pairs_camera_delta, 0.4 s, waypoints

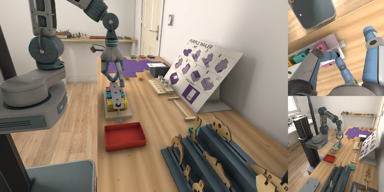R -156 -92 816, -5 89 46, 82 -23 52, 2, tips 0 -11 156, 98 0 156, 0 10 156, -97 0 156. Base. Camera 1186, 5 -89 -46

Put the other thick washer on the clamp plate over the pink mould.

position x=+0 y=-6 z=-3 rotation rx=-0.1 ry=+0.0 rz=+0.1 grip=+12 thumb thumb_x=+0 thumb_y=-6 thumb_z=+1 index index_x=+21 index_y=+0 index_z=-12 middle middle_x=+0 middle_y=+8 middle_z=+1 ring ring_x=-25 ring_y=+0 ring_z=-16 | base forward=+0 left=+0 turn_left=+0.0
